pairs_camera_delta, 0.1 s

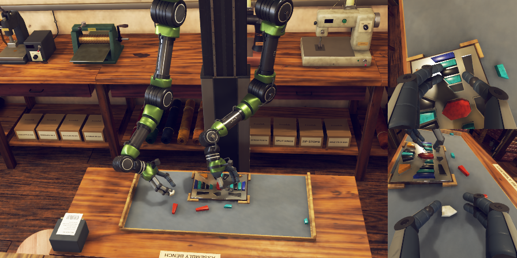R -105 259 2039, 79 61 1, -28 39 -88, 41, tips 0 -30 145, 12 28 147, -12 29 147. L 172 244 2035, 61 70 36, -42 68 -61, 36, tips 0 27 145, 12 -26 147, -12 -26 147. Base. Camera 2356, -7 -79 -61

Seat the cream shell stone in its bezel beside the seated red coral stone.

R: grip=-1 thumb thumb_x=+0 thumb_y=-1 thumb_z=+0 index index_x=+0 index_y=+0 index_z=+0 middle middle_x=+0 middle_y=+0 middle_z=+0 | L: position x=+13 y=-19 z=-32 rotation rx=-1.7 ry=+0.9 rz=-0.9 grip=+1 thumb thumb_x=+0 thumb_y=+0 thumb_z=+0 index index_x=+0 index_y=+0 index_z=+0 middle middle_x=+0 middle_y=+0 middle_z=+0 | base forward=+0 left=+0 turn_left=+0.0
